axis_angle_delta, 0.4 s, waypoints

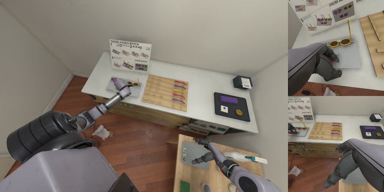R 365 -174 1144, -43 37 -82, 90 28 -34, 96, tips 15 -12 123, 26 105 124, 5 106 125, -16 106 122, -40 102 103. L 397 443 911, -5 -30 -95, -50 -82 28, 14, tips 15 -26 124, 22 -67 126, 5 -43 74, -11 -40 66, -27 -38 60. Base. Head 46 65. Camera 202 43 1727, 29 30 -91, 71 -70 0

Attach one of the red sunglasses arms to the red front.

right position: 0.0 0.0 0.0; thumb: 0.0 0.0 0.0; index: 0.0 0.0 0.0; ring: 0.0 0.0 0.0
left position: 0.0 0.0 0.0; gripper: 1.4; thumb: 0.0 0.0 0.0; index: 0.0 0.0 0.0; middle: 0.0 0.0 0.0; ring: 0.0 0.0 0.0; little: 0.0 0.0 0.0
base: 0.5 0.0 -0.7
